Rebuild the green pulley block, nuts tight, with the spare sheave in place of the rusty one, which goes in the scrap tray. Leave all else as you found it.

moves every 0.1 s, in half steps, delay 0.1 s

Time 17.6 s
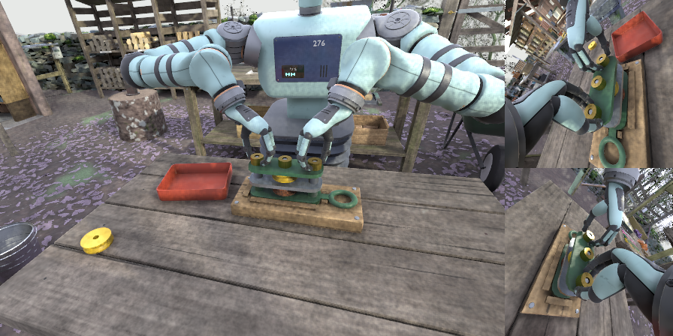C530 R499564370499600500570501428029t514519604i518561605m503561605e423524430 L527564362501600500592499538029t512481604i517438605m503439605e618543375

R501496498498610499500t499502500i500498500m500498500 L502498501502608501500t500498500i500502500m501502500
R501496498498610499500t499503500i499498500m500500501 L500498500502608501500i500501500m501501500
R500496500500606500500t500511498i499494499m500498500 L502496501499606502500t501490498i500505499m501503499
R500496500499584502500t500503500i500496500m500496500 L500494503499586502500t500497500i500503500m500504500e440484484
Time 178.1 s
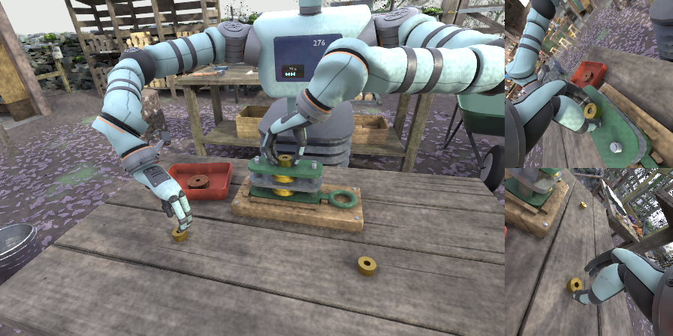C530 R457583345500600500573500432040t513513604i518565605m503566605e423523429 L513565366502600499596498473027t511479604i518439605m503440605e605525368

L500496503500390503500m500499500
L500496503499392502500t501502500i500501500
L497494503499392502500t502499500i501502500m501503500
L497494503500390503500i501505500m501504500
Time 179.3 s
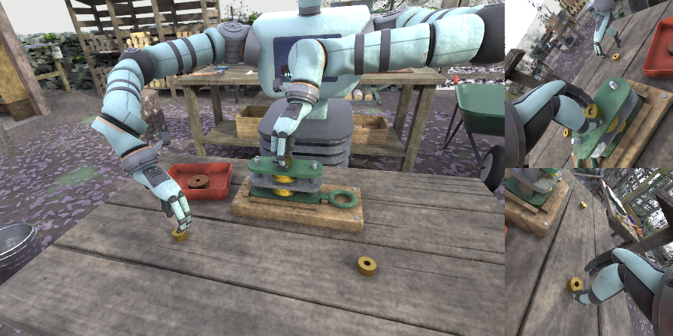C530 R457583345500600500573500432040t513513604i518565605m504566605e423523429 L513564366501600500560499580020t514477604i518443605m503444604e597512367

L504498501502610501500
L504498501502610501500m501506498
L503498500502610501500t500481493i499515495e505534504
L503498500502610501500t500483494i499514496m501506498
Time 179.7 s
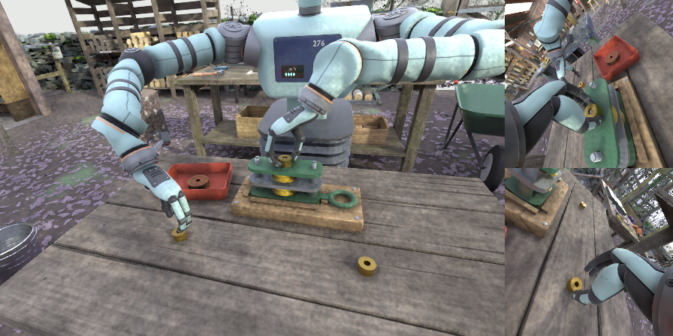C530 R457583345500600500573500432040t513513604i518565605m503566605e423523429 L513564366501600499600499509020t513476603i518443605m503444604e609519368

L503496500502610501500t500484495i499512496m500505498
L503498500502610501500t500486495
L504498501502606501500t500487496i500512496
L503496503502586501500t499487496
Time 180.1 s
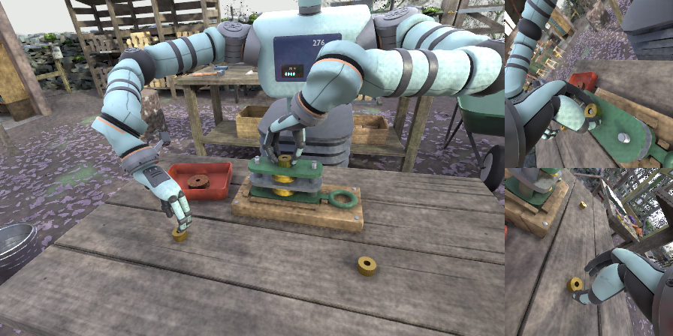C530 R457583345500600500573500432040t513513604i518565605m504566605e423523429 L513564366500600500574499432020t513476603i517443605m503443604e600525367

L502496501500556500500t500490498i500509498m501504499
L503496503500510500500t500496499i499503500m500501500
L503496503500464500500t501500500i499499500m500499500
L504498501498426499500t501500500i499498500m500498500
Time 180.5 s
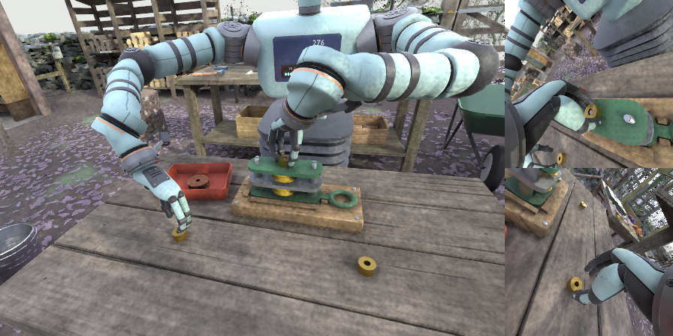C530 R457583345500600500573500432040t513513604i518565605m504566605e423523429 L513564366500600500553500415022t512477604i518443605m503443605e591525368

L504498501500402500500t501501500i500497500m500498500
L502498501499392502500t501502500i500497500m500498500
L500496500499390502500m500498500
L500496503500390503500
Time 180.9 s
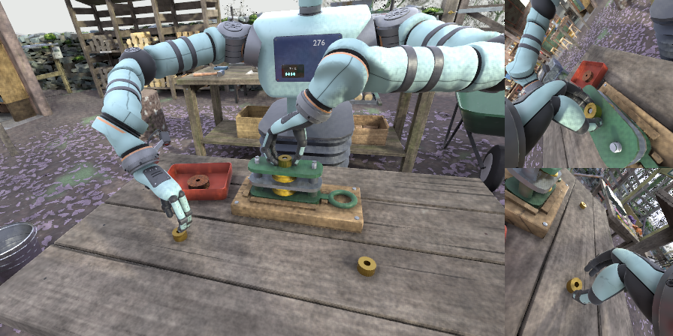C530 R457583345500600500573500432040t513513604i518565605m504566605e423523429 L513565366501600499596498474027t513479604i517439605m503440605e605524368

L499496504500392503500m500500499
L499496504502392501500t500503500m501500500
L499496502502390501500t500500501i500502501m501502501
L499496502499390502500t500498500i500501500m501499501
